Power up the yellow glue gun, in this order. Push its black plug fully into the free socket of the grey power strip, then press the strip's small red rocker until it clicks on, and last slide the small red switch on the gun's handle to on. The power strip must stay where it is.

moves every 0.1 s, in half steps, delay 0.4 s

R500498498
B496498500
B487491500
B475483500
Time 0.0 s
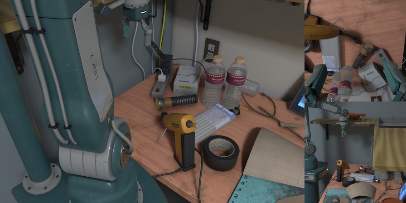C537 R488567412501600500431500572070

B464475500
B456469500
R503496495 B452466500
B452467500
B456470500
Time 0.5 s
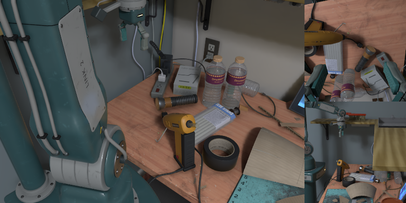C537 R485567401501600500431501572070

B462475500
B471481500
B483489500
hold
hold
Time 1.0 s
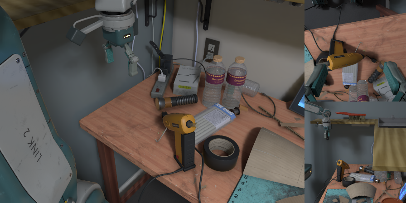C537 R481567373501600500431500572070

hold
hold
hold
B500500500
R503498503500504500494
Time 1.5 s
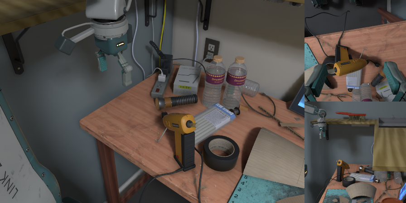C537 R479567366501600500431500572070

R509504516502514500500
R516512532503528503490
R526522553505546503500
R534532569505558503494
R539542578505562505500
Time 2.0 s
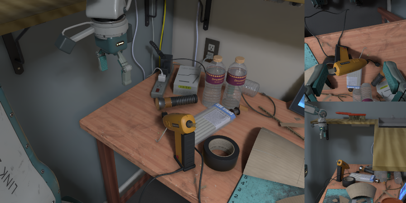C537 R479567368501600500433501574066

R537548577505564505494
R537554575505564505500
R537558575505562505494
R535562573505560505500
R534564571505560505496
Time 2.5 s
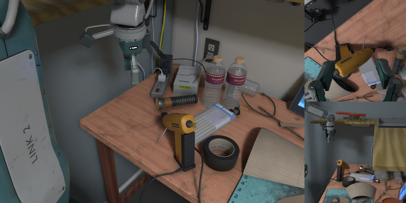C537 R488577387498600505481495598049

R532566568505560505500
R531570566505558505500
R530572562505556507500
R530574560505558507500
R529576557505558507500
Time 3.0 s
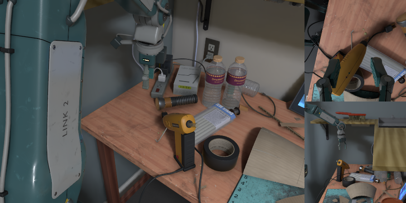C537 R498595408497599510538492592040

R525580554507558508500
R524582550507558508500
R521584545507558508500
R518584539505558507500
R513574527505552507500
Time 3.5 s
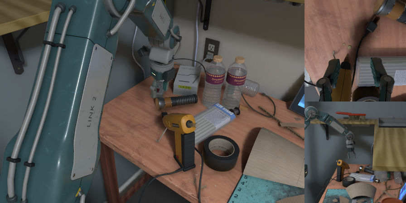C537 R505615423496599514577494563040

R507558516505538507500
R503538505503524505500
R502516500502512502500
R500502498500504500500
hold
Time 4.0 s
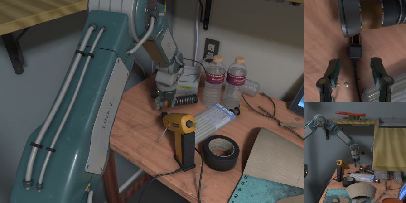C537 R510637434498598520599499517040

hold
hold
hold
R501494496
R501492496
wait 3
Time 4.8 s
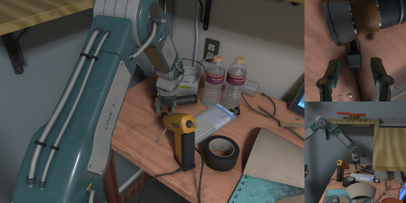C537 R510641435498598521600500509040

R498504498500500500497
R497514497
R497518497502498500493
R497516497
R498508498
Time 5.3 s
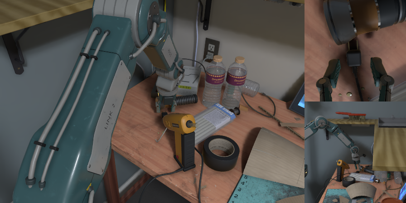C537 R510641434498598521600500509040

hold
hold
R500496498500500500488
hold
hold
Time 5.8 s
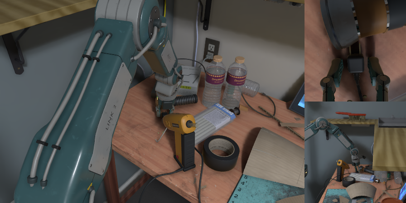C537 R510645434498598521600500510033

R501496496500500500497
hold
hold
R498496498500496500500
R495496497500490500500
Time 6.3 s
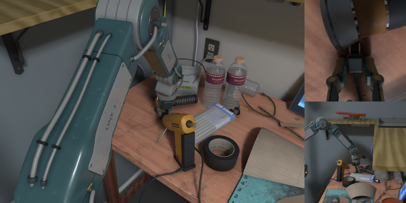C537 R510645434498598521600500510022

R491496494500484500500
R487494493500476500500
R485494493502470500500
R483494492502468500500
R483496492500468500500
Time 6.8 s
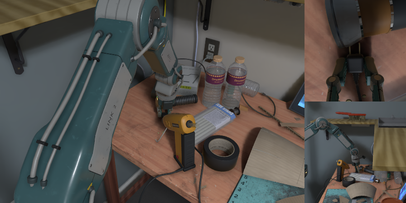C537 R509645434496598520599500517022

R483496494500466500500
R483496494502466500500
R485496495503466503500
R485496495505466505500
R484496497507468506500
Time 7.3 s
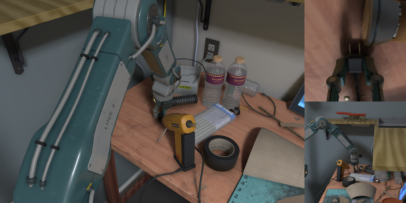C537 R504645433491598519589500545022

R484496499510468508500
R486496499510470510500
R486498497510470512500
R486498499512470513500
R485498501511472515500
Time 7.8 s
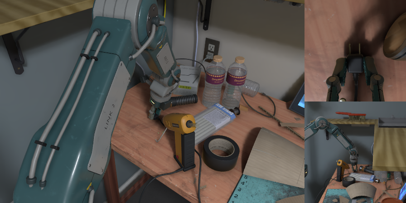C537 R500644432480596520571500571022

R485498501511472517500
R487500501510472519500
R487500501508472518500
R489500502510474521500
R489500502509478524500
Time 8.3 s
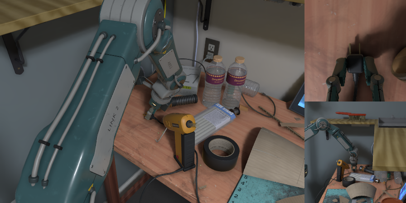C537 R496645433463590521549500587022

R491500502508484528500
R496500501510490531500
R500500498509496533500
R501500496509500533500
R500500498509500533500
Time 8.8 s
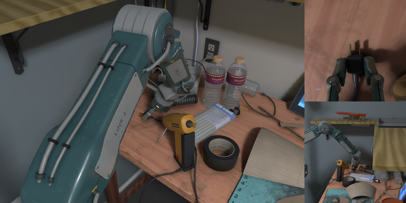C537 R493645433443580518530500596022

R500500498510500531500
R501500496507500526500
R501500496504500519500
R500500498504500511500
hold
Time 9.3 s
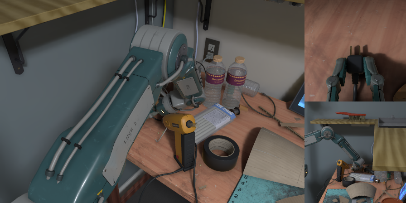C537 R493646434421558522526500596022

hold
hold
R500498498500500500490
R500498498500500500490
R500498498500500500490
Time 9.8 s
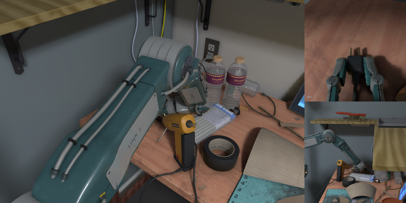C537 R493646434415547524526499596022

hold
hold
hold
R497492503503502488500
R496484511507502475500
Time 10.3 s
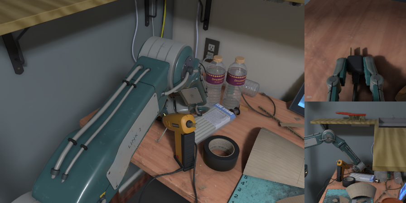C537 R493646434415546524526499596021

R493474523512498462500
R495466532519496451500
R498460536525492442500
R502460539527486440500
R507460542527478440500
R511462543527472442500
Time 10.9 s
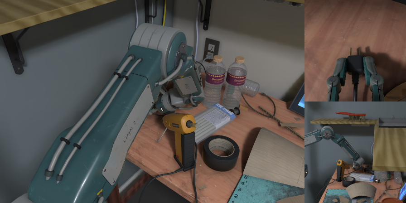C537 R492643438426562528525487596021

R513462546526466446500
R515466544521462449500
R517468545519458451500
R519474545516456452500
R521478545512452452500
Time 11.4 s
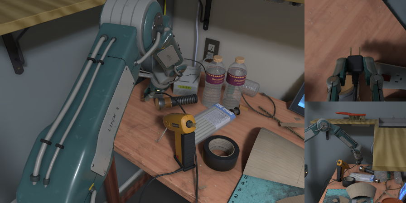C537 R494633450461585536491457590021

R521480543508452453500
R522486541506452452500
R520494541504452452500
R519504537504456454500
R516512532501460459500
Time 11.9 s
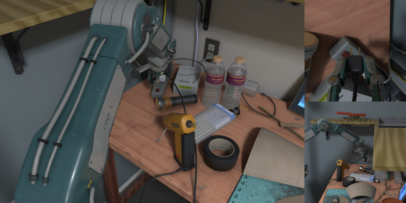C537 R500626464489592538432465564021

R511518525498468469500
R507520514498476479500
R503510505500488490500
hold
R500496498500500500500
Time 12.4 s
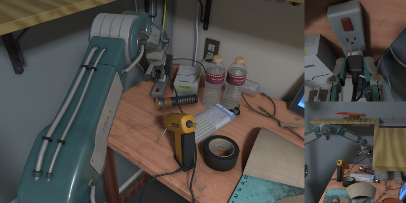C537 R505628473509592539406495533021

hold
hold
hold
hold
hold
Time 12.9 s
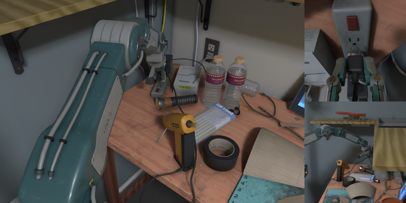C537 R505631475512591539403501525021

R501504496500496498500
R501514494501492496500
R501520494
R501522496
R498522498
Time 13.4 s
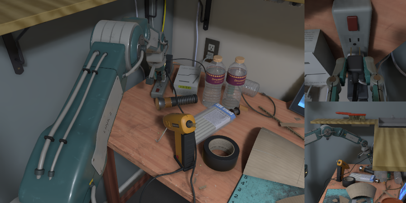C537 R506631475512591540403501525021

R498522498
R498522498
R501522496
R501524496
R501522496
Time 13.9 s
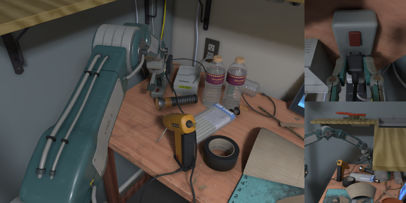C537 R506638475512591540403503522021

R501514496
R501504496
R501496496
R501490496
hold
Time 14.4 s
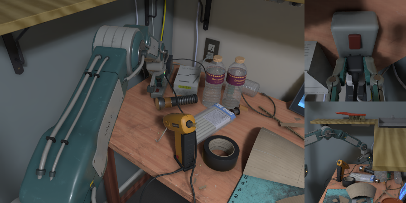C537 R506638475512590541403503522021

R500488498
hold
hold
hold
R498496498
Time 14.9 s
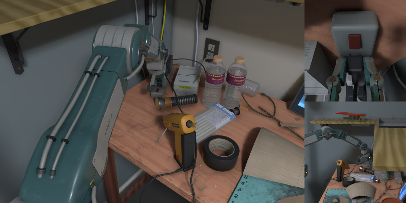C537 R506638475512591540403503522021

R498500498502500500510
R501500496
R501498496
hold
R499496496
R499492487
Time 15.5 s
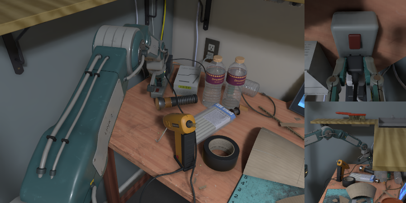C537 R506638475511591540403502522022

R497488477500500500483
R494486472
R493486476
R495490485
R497490493
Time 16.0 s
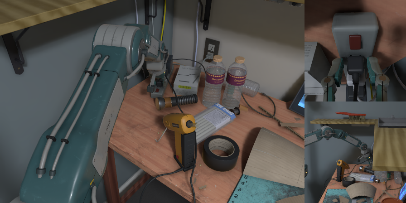C537 R505638474511591540403502522031

hold
R498492498500500500490
hold
R500496498500500500492
R500508498500500500490
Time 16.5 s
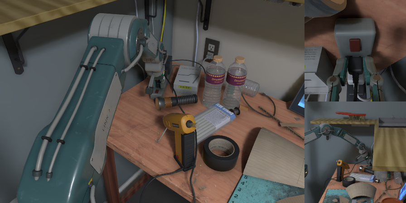C537 R504637469511591540403502522020

R500516498
R500518498
R500516498
hold
R500496498
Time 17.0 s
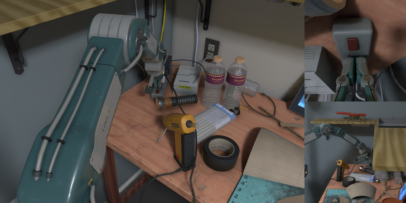C537 R504638470511591540403503522000

hold
hold
hold
hold
hold
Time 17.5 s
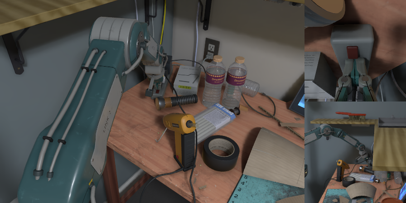C537 R504639470511591540403502522000

R500496502
R501496506
R502494509
R502492509
R500484502
R499478494
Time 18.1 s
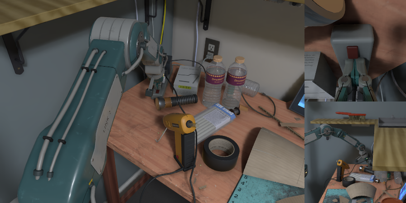C537 R504639470511591540403502522000

R499474485
R500480482
hold
R501494494
hold
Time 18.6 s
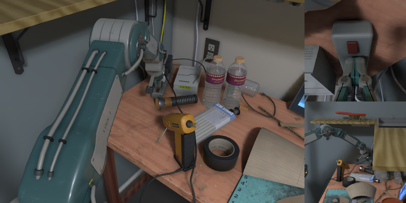C537 R504637471511591540403503522000

hold
R500508498
R500520500
R500524498
R498520498
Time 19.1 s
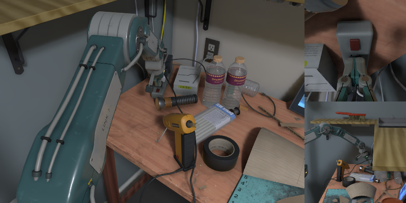C537 R504635469511591540403502522000

R501514496
hold
hold
R499498496
R499484494500500500500
